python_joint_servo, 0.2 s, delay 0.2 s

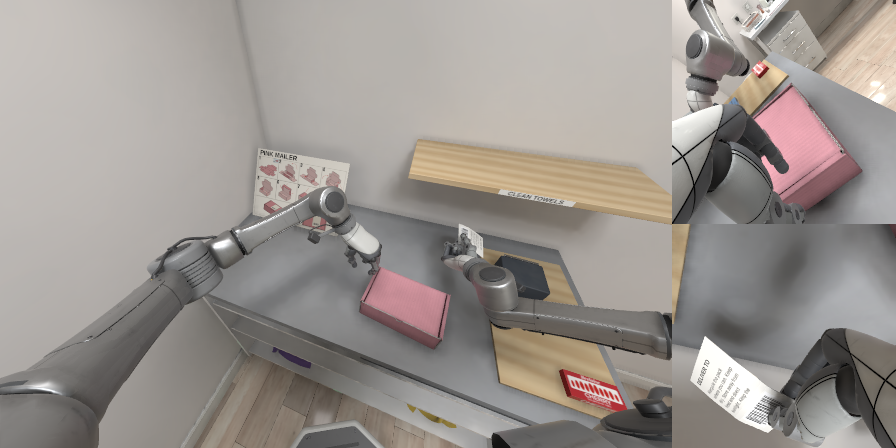R joints 14 79 -59 117 -29 -51 -37, 581 -465 166, 89 -44 16, 33 35 -88, 0, tips 17 43 134, 18 54 135, 7 48 68, -11 46 60. L joints 62 16 -57 72 -88 74 109, 524 -137 141, 8 -6 -99, 57 82 0, 21, tips 14 -25 135, 16 -77 136, 7 -47 81, -11 -44 71. Torso joints 777. Base. Head -7 42. Camera 138 -13 682, 73 -9 -68, -12 -99 0
right.servo_j([0.245, 1.375, -1.024, 2.048, -0.515, -0.890, -0.641])
right.gripper.move(0.000)
right.move_thumb(0.017, 0.043, 0.134)
right.move_index(0.018, 0.054, 0.135)
right.move_middle(0.007, 0.048, 0.068)
right.move_ring(-0.011, 0.046, 0.060)
left.servo_j([1.080, 0.282, -0.995, 1.251, -1.536, 1.294, 1.897])
left.gripper.move(0.021)
left.move_thumb(0.014, -0.025, 0.135)
left.move_index(0.016, -0.077, 0.136)
left.move_middle(0.007, -0.047, 0.081)
left.move_ring(-0.011, -0.044, 0.071)
torso.move(0.777)
base.move(0.000, 0.000, 0.000)
head.move(-0.120, 0.739)

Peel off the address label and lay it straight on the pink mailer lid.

right.servo_j([0.205, 1.466, -0.991, 2.011, -0.647, -0.508, -0.596])
right.move_thumb(0.018, 0.056, 0.129)
right.move_index(0.020, 0.042, 0.131)
left.move_thumb(0.015, -0.025, 0.135)
left.move_index(0.016, -0.076, 0.136)
left.move_middle(0.007, -0.047, 0.080)
head.move(-0.117, 0.740)
